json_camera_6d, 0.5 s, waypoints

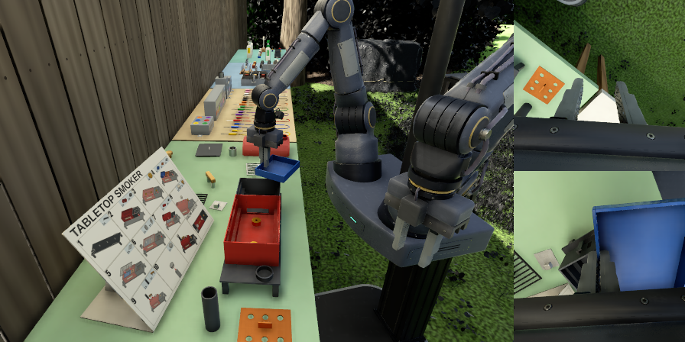R 26 -28 1082, 1 87 48, 86 24 -44, 2. L 260 133 540, 1 88 48, 55 40 -74, 38. Base. Camera 675, -1 -88 -48
{"right": {"position": [0.026, -0.028, 1.082], "rotation": [0.505, -0.421, 0.753, 0.863, 0.240, -0.445], "gripper": 0.002}, "left": {"position": [0.260, 0.133, 0.540], "rotation": [0.838, -0.266, 0.477, 0.546, 0.398, -0.737], "gripper": 0.038}, "base": [0.000, 0.000, 0.000]}

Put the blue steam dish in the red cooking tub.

{"right": {"position": [0.005, 0.046, 0.943], "rotation": [0.955, -0.152, 0.255, 0.296, 0.459, -0.838], "gripper": 0.000}, "left": {"position": [0.260, 0.133, 0.540], "rotation": [0.846, -0.260, 0.465, 0.533, 0.404, -0.744], "gripper": 0.038}, "base": [0.000, 0.000, 0.000]}
